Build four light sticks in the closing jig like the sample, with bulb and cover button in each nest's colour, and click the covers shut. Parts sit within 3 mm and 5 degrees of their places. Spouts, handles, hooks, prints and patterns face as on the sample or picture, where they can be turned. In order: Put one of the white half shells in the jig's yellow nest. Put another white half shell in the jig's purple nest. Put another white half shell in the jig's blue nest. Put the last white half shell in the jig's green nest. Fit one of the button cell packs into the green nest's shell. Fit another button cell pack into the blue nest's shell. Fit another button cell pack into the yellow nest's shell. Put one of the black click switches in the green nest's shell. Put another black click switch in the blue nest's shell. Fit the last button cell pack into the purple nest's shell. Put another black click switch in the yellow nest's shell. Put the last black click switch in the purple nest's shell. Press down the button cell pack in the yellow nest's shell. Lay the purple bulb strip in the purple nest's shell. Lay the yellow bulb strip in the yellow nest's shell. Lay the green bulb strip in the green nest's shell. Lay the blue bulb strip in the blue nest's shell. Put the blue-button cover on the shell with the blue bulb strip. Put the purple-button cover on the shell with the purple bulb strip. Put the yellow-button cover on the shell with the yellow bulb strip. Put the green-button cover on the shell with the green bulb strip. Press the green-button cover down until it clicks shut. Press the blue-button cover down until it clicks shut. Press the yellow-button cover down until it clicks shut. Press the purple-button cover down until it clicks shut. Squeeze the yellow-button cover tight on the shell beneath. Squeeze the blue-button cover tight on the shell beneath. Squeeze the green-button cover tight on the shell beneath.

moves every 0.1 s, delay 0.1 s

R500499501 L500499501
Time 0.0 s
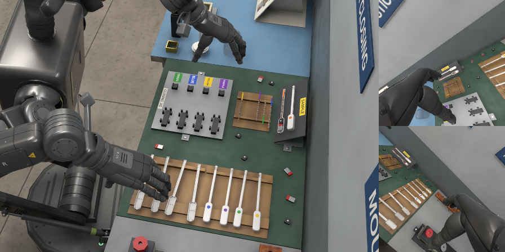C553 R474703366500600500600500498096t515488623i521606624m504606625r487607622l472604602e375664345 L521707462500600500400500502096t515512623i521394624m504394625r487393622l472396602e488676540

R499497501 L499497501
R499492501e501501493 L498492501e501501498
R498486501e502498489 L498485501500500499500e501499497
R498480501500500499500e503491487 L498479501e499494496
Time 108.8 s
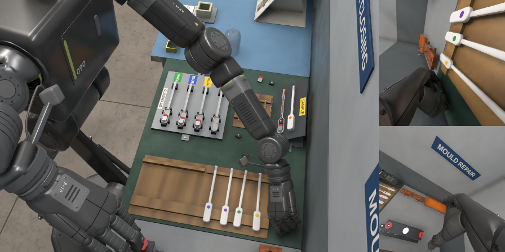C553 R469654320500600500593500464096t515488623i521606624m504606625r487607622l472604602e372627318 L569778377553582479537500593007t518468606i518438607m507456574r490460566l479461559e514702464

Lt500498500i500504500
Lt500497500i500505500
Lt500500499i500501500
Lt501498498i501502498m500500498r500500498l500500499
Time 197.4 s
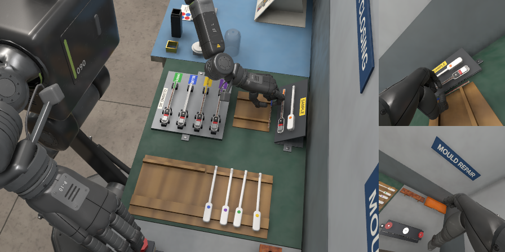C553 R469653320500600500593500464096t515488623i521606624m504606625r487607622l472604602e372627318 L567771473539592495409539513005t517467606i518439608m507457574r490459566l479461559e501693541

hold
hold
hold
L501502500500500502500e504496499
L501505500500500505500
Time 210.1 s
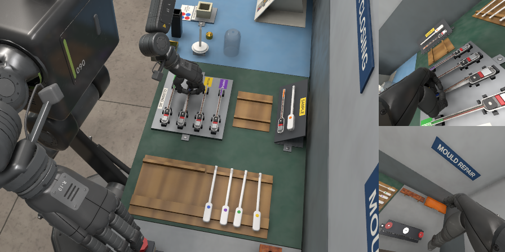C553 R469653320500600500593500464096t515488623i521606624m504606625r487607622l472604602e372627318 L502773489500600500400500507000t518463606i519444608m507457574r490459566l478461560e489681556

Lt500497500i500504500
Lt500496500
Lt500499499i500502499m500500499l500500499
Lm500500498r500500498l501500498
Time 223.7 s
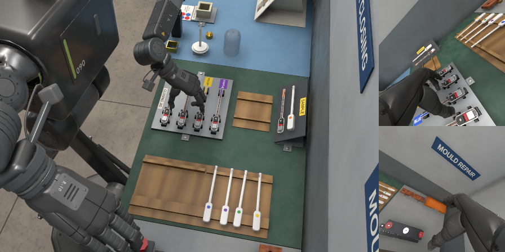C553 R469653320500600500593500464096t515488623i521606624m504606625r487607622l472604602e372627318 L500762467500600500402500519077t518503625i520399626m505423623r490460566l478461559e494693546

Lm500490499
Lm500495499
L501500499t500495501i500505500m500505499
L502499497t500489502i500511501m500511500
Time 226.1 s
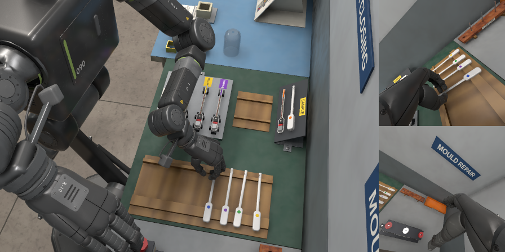C553 R469653320500600500593500464096t515488623i521606624m504606625r487607622l472604602e372627318 L514764406503600499402503520008t515464623i523441625m506441624r490460563l479461557e506716490

L506508481r500500501l500500501
L504506487
L503504492
L501501496499500500500
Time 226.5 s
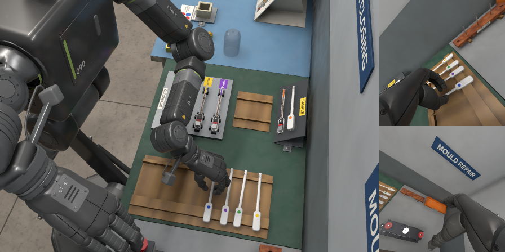C553 R469653320500600500593500464096t515488623i521606624m504606625r487607622l472604602e372627318 L516767399504600500402504520014t515468625i523439625m506438625r490460566l479461559e505716482

hold
hold
L501500501
hold
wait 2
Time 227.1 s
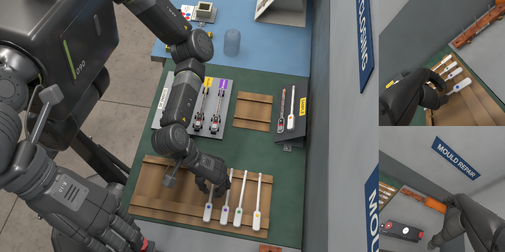C553 R469653320500600500593500464096t515488623i521606624m504606625r487607622l472604602e372627318 L517768397504600499402504520014t515468625i523439625m506438625r490460566l479461559e504716481

hold
L500499501
L500499502
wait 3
L501503500
L501507500
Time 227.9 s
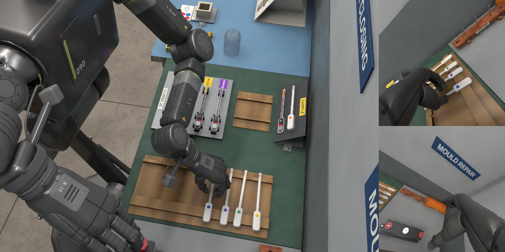C553 R469653320500600500593500464096t515488623i521606624m504606625r487607622l472604602e372627318 L517768397504600499402504520014t515468625i523439625m506438625r490460566l479461559e504716481

L500510501
L500510501
L501509501
L501507500
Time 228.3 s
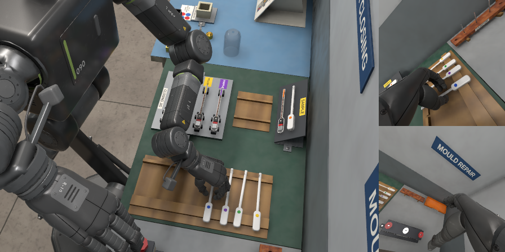C553 R469653320500600500593500464096t515488623i521606624m504606625r487607622l472604602e372627318 L517771397504600499402504520014t515468625i523439625m506438625r490460566l479461559e503717481

hold
L500502501
Lt501496500i500501501m500503500
Lt501494500i500504501m500505500
Lm500505500
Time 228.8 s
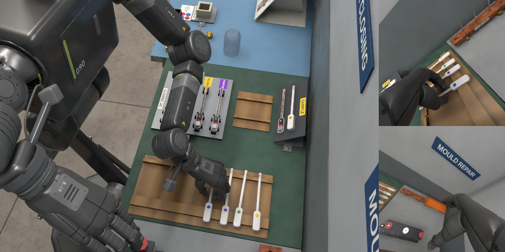C553 R469653320500600500593500464096t515488623i521606624m504606625r487607622l472604602e372627318 L517773397504600499402504520014t514467625i523439625m506439625r490460566l479461559e503717481

Lt501493500i500507500m500505500
Lt501493499i500507499m500505499
Lt501497499m500501499
Lt501493497i499503498m500502498r500500499l500500499
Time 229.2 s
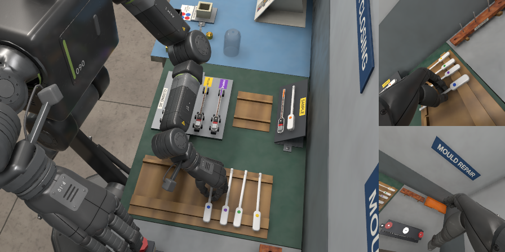C553 R469653320500600500593500464096t515488623i521606624m504606625r487607622l472604602e372627318 L516773397504600499402504520005t514464626i524444626m506444626r490460566l479461559e503717481

Lt501490496i499503498m500503498r500500497l501500497
Lt501490497
Lr500500497
Lr500500497l500500498
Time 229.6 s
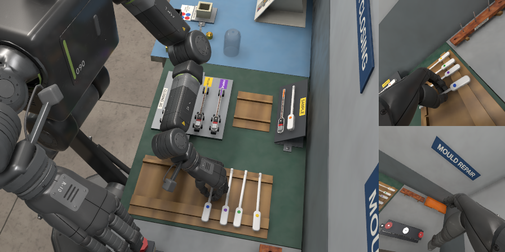C553 R469653320500600500593500464096t515488623i521606624m504606625r487607622l472604602e372627318 L516773397504600499402504520004t514463624i524445625m507444625r490460563l479461557e503718481

hold
Lr500500497l500500498
hold
L501501501
L501499501t502491498r499499499l500499499
L501493502
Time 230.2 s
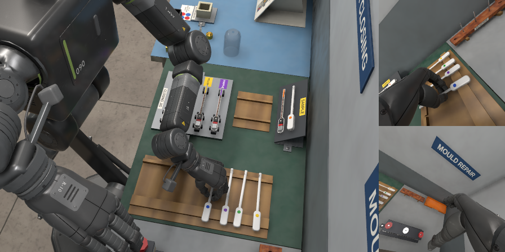C553 R469653320500600500593500464096t515488623i521606624m504606625r487607622l472604602e372627318 L516773397504600499402504520004t514463625i524445625m507444625r491460559l479461554e503718481

L501484504e507495502
L498477512
L495475525
L491479540
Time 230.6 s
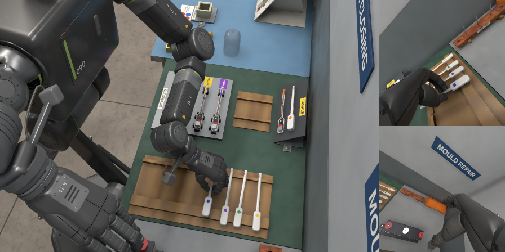C553 R469654320500600500593500464096t515488623i521606624m504606625r487607622l472604602e372627318 L516768398504600499402504520004t515463625i524444626m507444625r490459559l478460553e505716483

L489486553e502495547
L488493560e500493555
L487497562500500500500e496490558
L486500562e492488559
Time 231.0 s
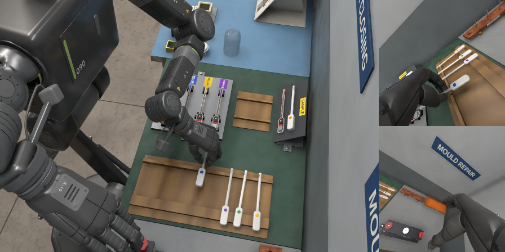C553 R469653320500600500593500464096t515488623i521606624m504606625r487607622l472604602e372627318 L512761420504600499402504520004t515463625i524444626m507444625r490459559l478460553e506714500

L486500562e490483559
L486501562500500500500e488478559
L487500562e485472559
L487502560e483469556
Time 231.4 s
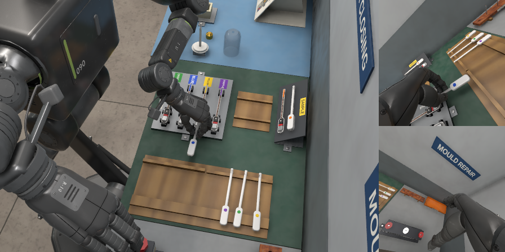C553 R469653320500600500593500464096t515488623i521606624m504606625r487607622l472604602e372627318 L506762445505600498402505520004t515463625i524444626m507444625r490459559l478460553e502708524

L488504558e482465551
L489507551499500501500e483466542
L491508544
L494508533
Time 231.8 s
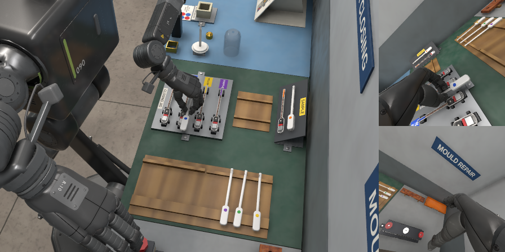C553 R469653320500600500593500464096t515488623i521606624m504606625r487607622l472604602e372627318 L501763467504600497402504520004t515463625i524444626m507444625r490459559l478460553e495694545

L496507524
L498505515
L500503508
L500501503
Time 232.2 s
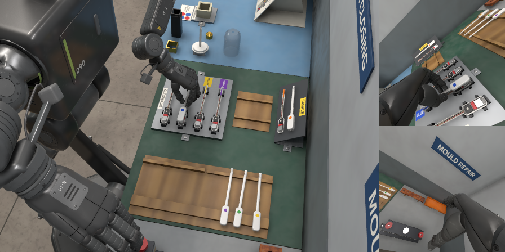C553 R469653320500600500593500464096t515488623i521606624m504606625r487607622l472604602e372627318 L499766476504600497402504520004t515463625i524444626m507444625r490459559l478460553e491687552

hold
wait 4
L502500499
hold
hold
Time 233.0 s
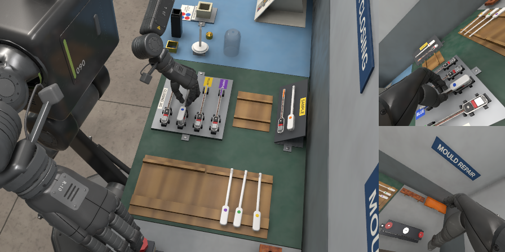C553 R469653320500600500593500464096t515488623i521606624m504606625r487607622l472604602e372627318 L499766476504600497402504520004t515463625i524444626m507444625r490459559l478460553e491686553

hold
L501501500
L501504500500499500500
L501506500501499499500
L501506500
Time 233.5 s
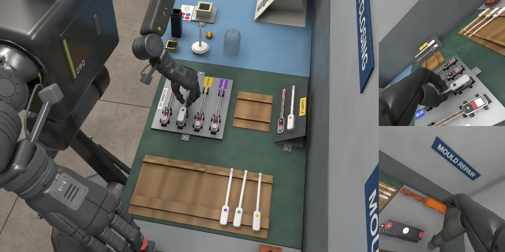C553 R469653320500600500593500464096t515488623i521606624m504606625r487607622l472604602e372627318 L499767476504600497402504520004t515463625i524444626m507444625r490459559l478460553e491687552

L500505500
L500504500t500493498i499503499m499503499r500499499
L501503500t500498500i500501500m500501500r500499500
Lt500501500i500499500m500499500r500501500
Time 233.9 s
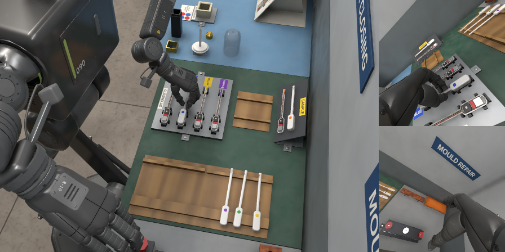C553 R469653320500600500593500464096t515488623i521606624m504606625r487607622l472604602e372627318 L499769476505600498402505519004t515463625i524444626m507444625r490459559l478460553e491689551

Lt500501500i500499500r500501500
Lt500502500i500498500m500498500
Lt500502500i500497500m500497500
Lt500504500i500496500m500496500
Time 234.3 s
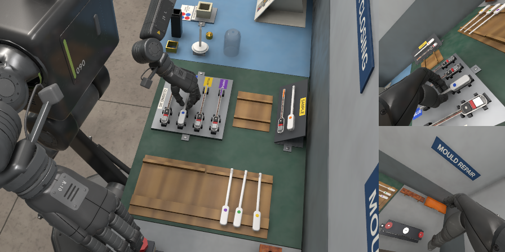C553 R469653320500600500593500464096t515488623i521606624m504606625r487607622l472604602e372627318 L499770476505600498402505519008t515465625i524443626m507442625r490459559l478460553e491689551

Lm500498500r500500502l500500502
Lt501501499r500500504
L501499500
L500497500l500500502
